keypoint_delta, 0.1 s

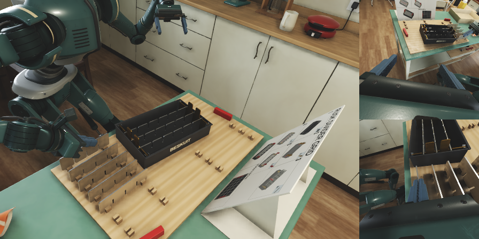R -198 560 537, 52 62 59, 75 0 -66, 2. L 19 405 1099, 28 56 -78, -94 0 -33, 110. Base. Camera 633, 8 63 77, 99 -12 0

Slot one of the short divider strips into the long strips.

R501457501503500496496500502 L500500501
